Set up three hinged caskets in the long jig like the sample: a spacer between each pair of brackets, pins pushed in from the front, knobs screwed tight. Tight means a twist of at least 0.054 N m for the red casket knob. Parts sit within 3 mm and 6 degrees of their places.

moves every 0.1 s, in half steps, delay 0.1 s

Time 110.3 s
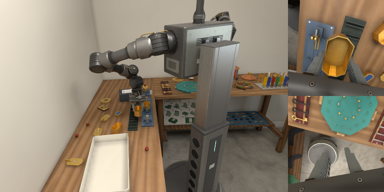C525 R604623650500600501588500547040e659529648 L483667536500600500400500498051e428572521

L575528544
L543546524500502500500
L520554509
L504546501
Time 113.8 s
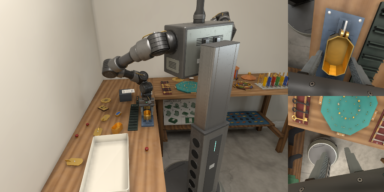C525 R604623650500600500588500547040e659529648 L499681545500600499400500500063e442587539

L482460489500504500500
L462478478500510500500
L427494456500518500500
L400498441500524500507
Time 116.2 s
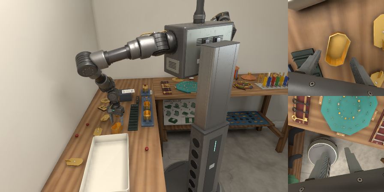C525 R604623650500600500588500547040e659529648 L446678515500600500410500543070e424562479

L500548500
L499540502
L500524500502502501460
L500510500502502501460
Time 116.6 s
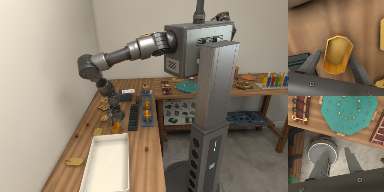C525 R604623650500600500588500547040e659529648 L446686515500600500410500543070e425567482

L502502499500500500460
L500500500500500500460
L500500500500500500460
L499500502500500500490
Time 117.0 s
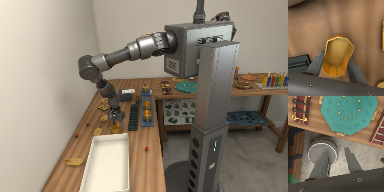C525 R604623650500600500588500547040e659529648 L446687515500600500410500543051e425568483

L500498500500500500490
L500490500500500500490
L500476500
L501442502e495462480
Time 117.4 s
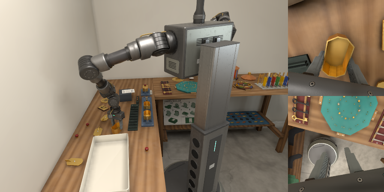C525 R604623650500600500588500547040e659529648 L446687515500600500410500543051e425568482

L504410507500498500500
L514388526500496500500
L526388550500494500500
L543412588500490500500
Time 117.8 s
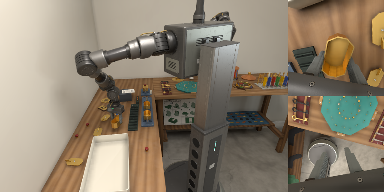C525 R604623650500600500588500547040e659529648 L447676516500600500410500543051e424560477

L557444616498488499500e485504628
L568474637498484499500e492516674
L570490644498484499500e508518686
L572498645500482500500e524520680
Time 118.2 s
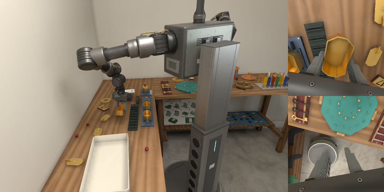C525 R604623650500600501588500547040e659529648 L455661532500600500407500536051e422559496

L573498641500484500500e538518671
L573498639502484501500e550518658
L573498641502484501500e560512650
L571498640500482500500e568508637
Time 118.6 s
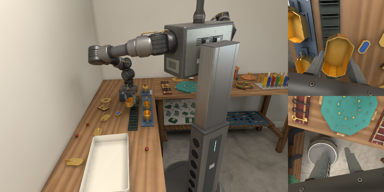C525 R604624650500600500588500547040e659529648 L468661559500600499403500526051e428563529

L571498642500482500500e576506629
L571498642500482500500e584506621
L571498640502484501500e594506615
L570502638502484501500
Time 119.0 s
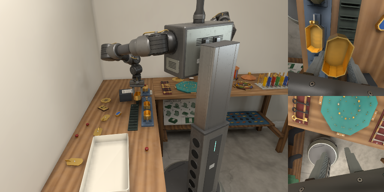C525 R604624650500600500588500547040e659529648 L481661586500600499401500515051e442564554

L569512634502484501500
L558534612502486501500
L544556586502490501500
L524574550
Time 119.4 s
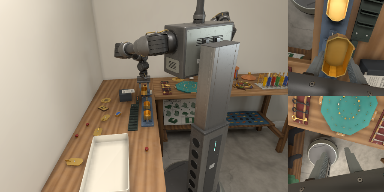C525 R604623650500600501588500547040e659529648 L494662611500600499400500504051e462567572

L509576523502498501500
L499556504
L497534497
L498514499
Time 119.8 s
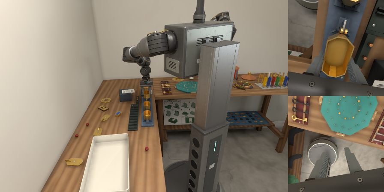C525 R604624650500600500588500547040e659529648 L499675621500600500400500501051e472576576

hold
hold
hold
hold
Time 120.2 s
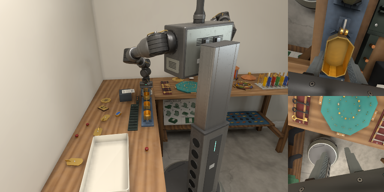C525 R604623650500600500588500547040e659529648 L499678621500600500400500501051e473577576

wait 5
L499500498
L499502496498500499500
L500506494
L501510496
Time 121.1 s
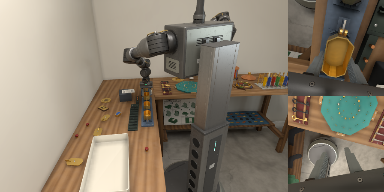C525 R604623650500600500588500547040e659529648 L499678621500600500400500501051e473577575

L501512498
L501510498
L501510498
L501510498
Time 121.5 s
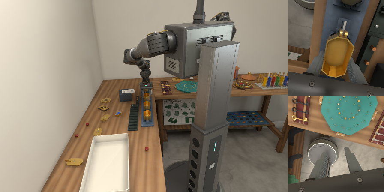C525 R604623650500600500588500547040e659529648 L499680620500600499400500501051e474579575

L500510500
hold
hold
hold
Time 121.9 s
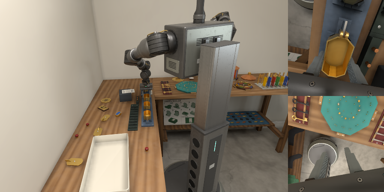C525 R604623650500600500588500547040e659529648 L499682620500600500400500501051e474580575

L501500498500500500512
hold
hold
hold
hold
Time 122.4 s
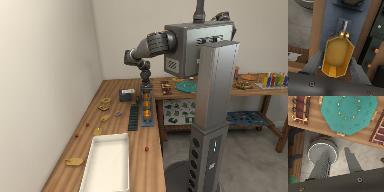C525 R604623650500600500588500547040e659529648 L499682620500600500400500501063e474580575

hold
L500494500e499490504
L500484500
L500466500
L499444498
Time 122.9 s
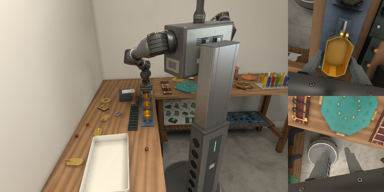C525 R604623650500600500588500547040e659529648 L499681620500600500400500501063e474579576

L490438489
L476452473
L456476445
L430492418e410486440
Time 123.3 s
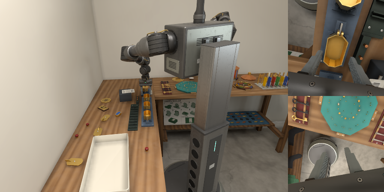C525 R604624650500600500588500547040e659529648 L498672619500600500400500501063e468573574

L413498397500498500460e397486420
L403500386500500500460
L401500379500500500460
L403500380498500499466
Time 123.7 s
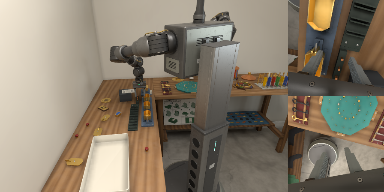C525 R604623650500600500588500547040e659529648 L483670601500600500400500500054e449570560

L403500382e417480383
L403500382
L401500381500500500500
L401500381
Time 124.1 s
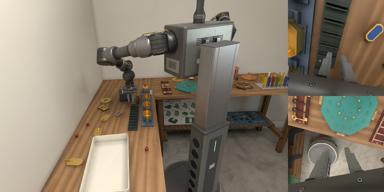C525 R604623650500600500588500547040e659529648 L464670578500600500400500500020e433568538

L401500381
L403500382500498500500e466476367
L403500380e475470372
L403500382
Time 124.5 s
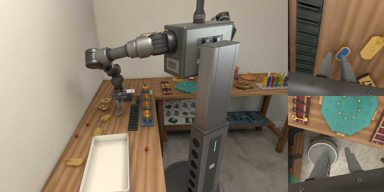C525 R604623650500600500588500547040e659529648 L448670559500600500400500500020e424564512

L401500381
L401500381
L407506387
L417518398
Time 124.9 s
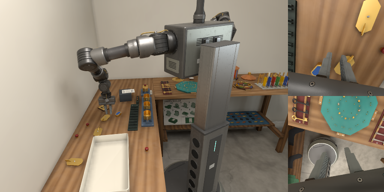C525 R604623650500600500588500547040e659529648 L427670534500600500400500499020e422559489

L432534418
L458552448
L476554473e500520516
L492542492
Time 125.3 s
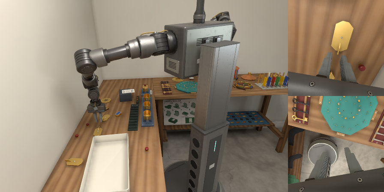C525 R604623650500600501588500547040e659529648 L414676517500600500400500499020e424559479

L498524499
hold
hold
hold
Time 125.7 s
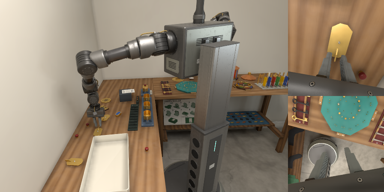C525 R604623650500600500588500547040e659529648 L413682516500600500400500500020e424562482

hold
hold
hold
hold
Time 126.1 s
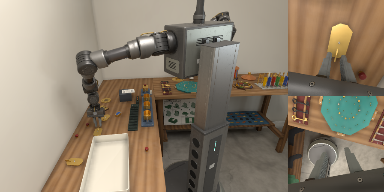C525 R604623650500600500588500547040e659529648 L413682516500600500400500499020e424562482

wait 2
L498500501
L498502501
L497516503
L499530502
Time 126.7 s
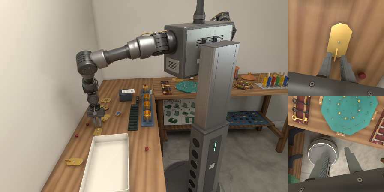C525 R604623650500600500588500547040e659529648 L413682517500600500400500499020e424562483

L499536502
L500530500500500500480
L500518500
hold
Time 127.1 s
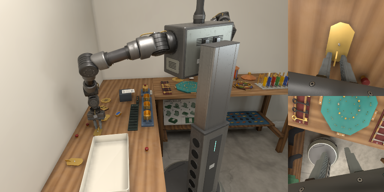C525 R604623650500600500588500547040e659529648 L412688517500600500400500499020e424566486

hold
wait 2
L500498500
L500490500
L502476501
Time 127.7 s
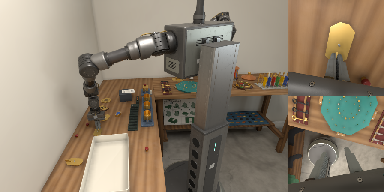C525 R604623650500600500588500547040e659529648 L412689517500600500400500500002e424566486

L504446501500504500500
L509418504500510500500
L525404517500526500500
L542412528500542500500
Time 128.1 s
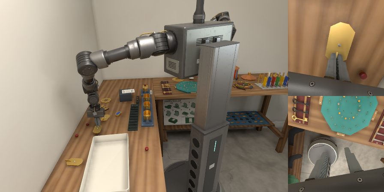C525 R604623650500600500588500547040e659529648 L413680517500600500400500502002e424561481

L562440541500564500500
L576470551500578500500e493488525
L583490555498586499500
L584498557498590499500
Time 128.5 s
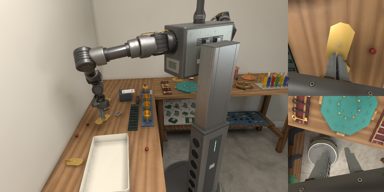C525 R604623650500600501588500547040e659529648 L423668524500600500407499538002e423556479

L585500555498590499500
L587500556501590498500
L587498556501588498500e497508582
L585498555501588498500e500508587
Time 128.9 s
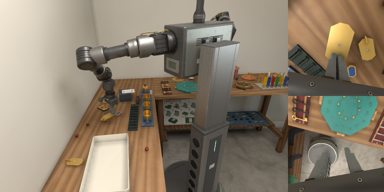C525 R604623650500600500588500547040e659529648 L439668534500600500444500583002e422558491

L585498555500588500500
L587500556500588500500
L585500555500588500500
L585500555500588500500
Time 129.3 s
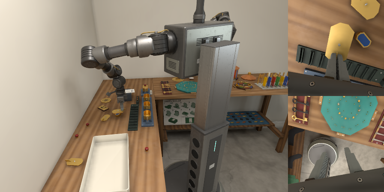C525 R604623650500600500588500547040e659529648 L453668543500600500491500600002e423560508

L585498555500590500500e530514609
L585498555500588500500e537510613
L585498555500588500500e542508610
L587498556500588500500e550508610
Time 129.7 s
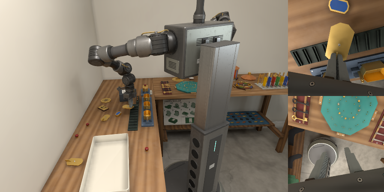C525 R604623650500600501588500547040e659529648 L469668554500600500547500588002e428563528

L585498555502588501500e557506606
L585498555502588501500
L580498552500584500500
L573500546500576500500
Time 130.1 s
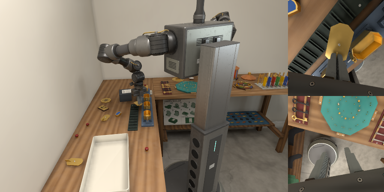C525 R604623650500600500588500547040e659529648 L487668565500600500591500541002e438564549

L553508534500556500500
L536516522501536498500
L514520510501516498500
L503520503
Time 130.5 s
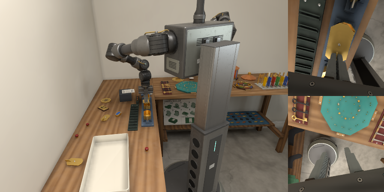C525 R604624650500600500588500547040e659529648 L498669573500600500600500503002e448566560

L500512500502500501500
L501506498
hold
hold
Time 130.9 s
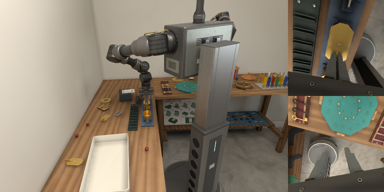C525 R604623650500600500588500547040e659529648 L499672573500600500600500500002e449569560

L500498500506500500500
L500498500513502499500
L500498500518502501500
L500498500518500501500
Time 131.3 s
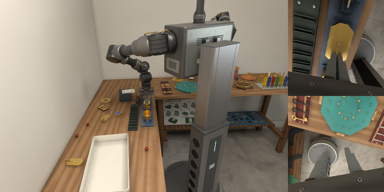C525 R604624650500600500588500547040e659529648 L499672573500600504600500500002e448569559

hold
hold
hold
hold
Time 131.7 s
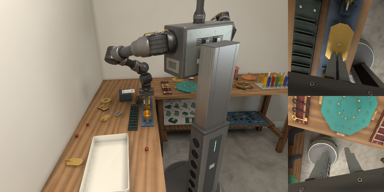C525 R604623650500600500588500547040e659529648 L499672573500599512600500500002e446570556

L500502500
L500504500
L500508500
L500508500
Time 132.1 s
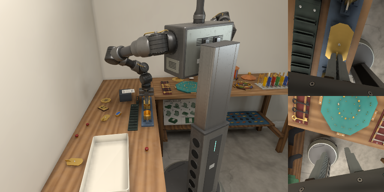C525 R604623650500600500588500547040e659529648 L499672573500599511600500500002e446571556

L500510500
L500510500
L501510498
L501510498
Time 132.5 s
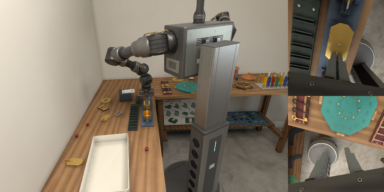C525 R604623650500600500588500547040e659529648 L499674573500599511600500500002e446572556

L500508500
L500508500
hold
hold
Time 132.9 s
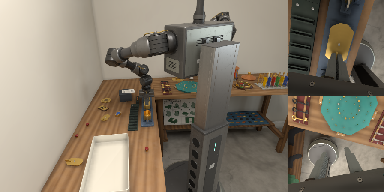C525 R604623650500600500588500547040e659529648 L499676573500599512600500500002e446573555

L500500500500500500500
hold
hold
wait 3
L500500500500502500513
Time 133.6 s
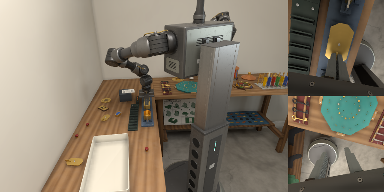C525 R604623650500600500588500547040e659529648 L499676573500599512600500500002e446574555

hold
hold
hold
L501496498
L501486498
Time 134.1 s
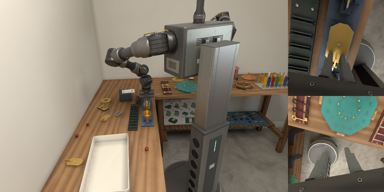C525 R604623650500600500588500547040e659529648 L499676573500599512600500499015e446573555

L496476499
L486472496498500499500
L468476490498502499500
L433484479496508501500
